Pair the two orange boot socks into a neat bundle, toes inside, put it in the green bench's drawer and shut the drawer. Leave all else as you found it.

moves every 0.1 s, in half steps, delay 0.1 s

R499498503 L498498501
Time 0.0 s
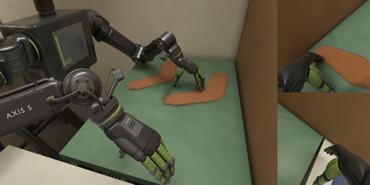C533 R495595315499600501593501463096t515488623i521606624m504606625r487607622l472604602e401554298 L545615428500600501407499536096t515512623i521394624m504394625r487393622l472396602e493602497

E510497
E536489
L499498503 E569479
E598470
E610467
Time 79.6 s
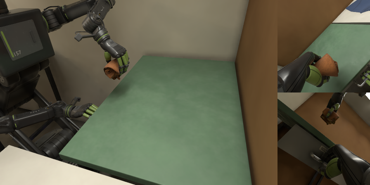C533 R443645412577558473555418481018t515529624i521563625m504561625r487561622l472563609e331623387 L468592428503600498418503557024t516474624i521435625m504436625r487440622l472438609e451528518

Rt500504500i500496500m500495500r500495500l500495500 L476502478500538500500
Rt500504500i500496500m500495500r500495500l500495500 L477502480500536500500
Rt500504500i500496500m500495500r500495500l500495500 L485500489498522500500
Rt500504500i500496500m500495500r500500499l500496500
Rt500504500i500495500r500501499l501500500
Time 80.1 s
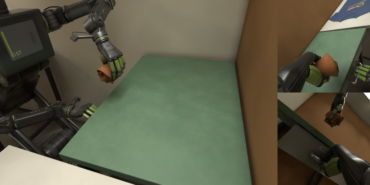C533 R443645412577558473554418481006t515534624i521557625m504554626r487556622l472555609e331623387 L463593423502600497436504577024t516474624i521435625m504436625r487440622l472438609e452529518

Rt500504500i500495500m500499499
Rt500499500i500495500l500501500
R494498500t500509497i500496498m500496498r500499500l500499500 L494498498500502500500
R472498508t502524490i499488494m501491496r501497499 L479502489500514500500
R447500518t505536481i499481490m501487494r501495498l500497499 L465506480500530500500
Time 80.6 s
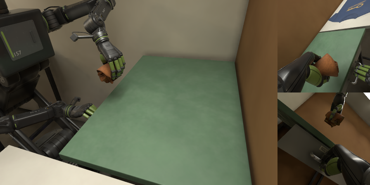C533 R442645413577558473555418481001t515537624i521554626m504553626r487557622l472556609e331623387 L462593423502600497437504578024t516474624i521435625m504436625r487440622l472438609e452529519

R428498525t505536480i499480489m501487493r501494498l500496499 L454506479500536498500
R418496528t505534481 L451506483500538498500
R416496528e446496496 L447508488500538500500e502500494
R418496528i500482491l501495499e450494495 L447510492500536500500
R418498528m499490495 L446510498500536500500
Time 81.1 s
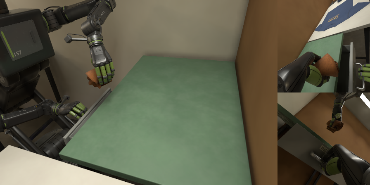C533 R424646419577558473555419482000t516540623i520552624m506549625r488555621l472556609e318623387 L450596418501600496467504594024t516474624i521435625m504436625r487440622l472438609e452531517

R418498528 L444512502500538500500
R418498528 L444510502500538500500
R420498526 L444510502500536500500
R431500523 L444512502500536500500
R447500516 L446512502500536500500
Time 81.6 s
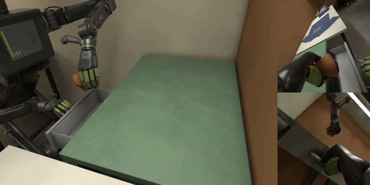C533 R403645427577558472555418482000t516540623i521552624m506549625r488555621l473556610e305621387 L436599419500600496500504600024t516474624i521435625m504436625r487440622l472438609e452533517

R470500508 L452510501500532500500e501504488
L464506500502524500500
L480502499502512500500
R498498498t503533482m499491495r500495498l501494498 L492500499500504502500
hold
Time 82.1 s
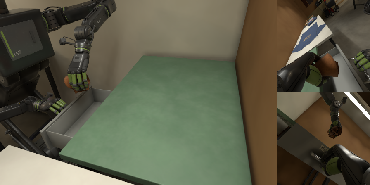C533 R398645428577558472555418482000t516541623i521552624m505549625r488555621l473556610e301620388 L427601419500600497522503598024t516474624i521435625m504436625r487440622l472438609e453534514

L500498500
hold
Ri498483492m503493496r501495498
L498502498
L498526498
L498554498
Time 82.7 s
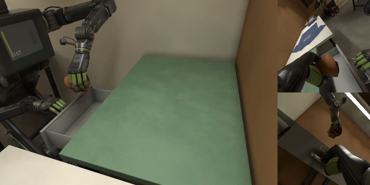C533 R398645428577558472555418482000t516540623i521552624m505549625r487555621l473556609e301620388 L427602419499600496522504598024t516474624i521435625m504436625r487440622l472438609e453535514

L500574498
L500580498e505542484
L498582498e503546480
Rm499492495r501494498l499495498 L498582498e503548482
L498582498
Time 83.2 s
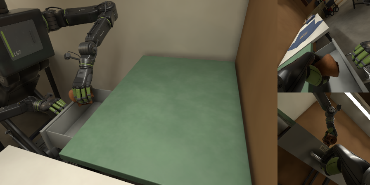C533 R398645428577558472555418482000t516540623i521552624m506549625r487555621l473556609e301620388 L427621419499600497522504598024t516474624i521435625m504436625r487440622l472438609e454545510

L500576498
L500564504
L503548508
L505536514
L505532518
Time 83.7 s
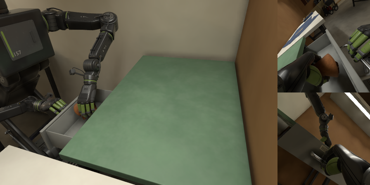C533 R398645428577558473555418482000t516540623i521552624m503548625r488554621l472555609e301620388 L427640419499600497522504598024t516474624i521435625m504436625r487440622l472438609e454557508

L505528518500500498500
L503526516
Rt503532483m502493496r501494497l501495499 L503514510
L500504504
hold
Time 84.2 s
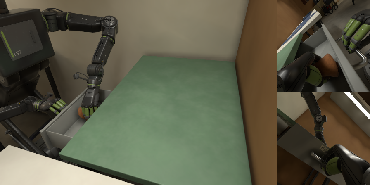C533 R398645428577558473555418482000t516541623i521552624m503548625r488554621l472556609e301620388 L428647423499600496522504598024t516474624i521435625m504436625r487440622l472438609e453562511

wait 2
Lt499500500i500498500m500497501r500498500l500498501
Lt499509500i500489501m500488501r500488501l500490502
Lt499519501i500479501m500479501r500475500l500476500
Lt500521500i500478500m500483500r501478500l499474498
Lt500516499m500485499l500481497
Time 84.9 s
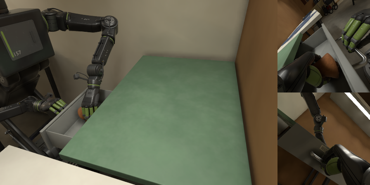C533 R398645428577558473555418482000t516540623i521552624m505548625r488554621l473556609e301620388 L428647423499600496522504598042t515482625i521425626m504425626r487429623l472428611e453562511

Lt500507499r500490499l501491498
hold
Lm500498500
L498488500t500502500i500498500m500497500r500496500l500498499
L498466500
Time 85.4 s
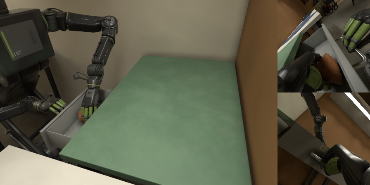C533 R398645428577558473555418482000t516540623i521552624m505548625r488554621l473556609e301620388 L428647423499600496522504598072t515497624i521410626m504410625r487410622l473408608e453562511

L500450500
L498446500e504458502
L498444500
L498440500
L498430500
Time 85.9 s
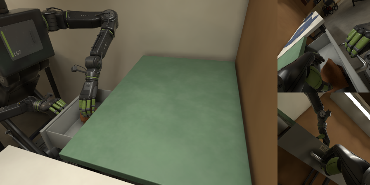C533 R398645428577558473555418482000t516540623i521552624m505548625r488554621l473556609e301620388 L428635424500600496522504598076t515499624i521408626m504408625r488407622l473409609e454553513

L498414500
L496404498
Ri498484492m500494496r501493496l500494498 L496400498e493436513
L498412500
L498430500
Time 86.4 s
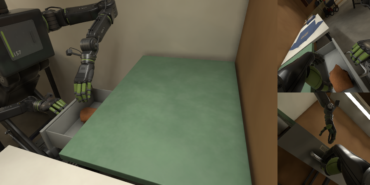C533 R398645428577558472555418482000t516540623i522552624m505548625r488554621l473556609e301620388 L428613423500600496522504598076t515499624i521408626m504408625r488407622l473409609e453539517

Rt502532483i495486493m499495497r500494497l499495499 L498456500
L498480500
hold
hold
Rm501496498l500494498
